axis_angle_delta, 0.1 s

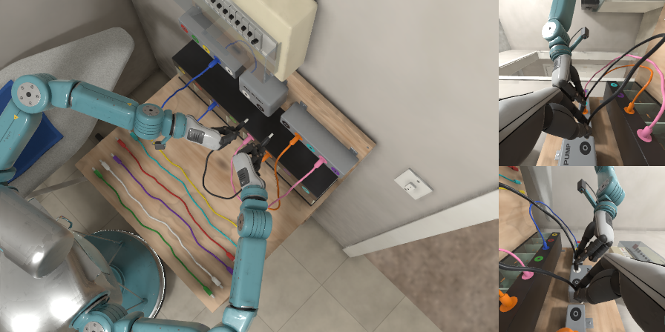R 679 -197 269, 79 16 -59, 7 93 35, 0, tips 12 43 125, 16 54 126, 6 45 63. L 665 -111 267, 76 -18 -62, -6 94 -34, 0, tips 14 -40 125, 16 -56 127, 6 -44 69. Base. Camera 419 -418 1486, 17 17 -97, 71 -71 0

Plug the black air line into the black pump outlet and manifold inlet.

right position: 2.5 0.0 -0.2; rotation: 0.15 -0.44 0.89 1.3; thumb: 0.6 2.5 -1.1; index: 0.5 -2.7 -1.3; middle: 0.0 0.0 0.0
left position: 2.4 0.0 0.1; rotation: -0.50 -0.50 -0.71 1.4; thumb: 0.2 -1.0 -0.3; index: 0.2 1.3 -0.3; middle: 0.0 0.0 0.0
base: 0.0 0.0 0.0
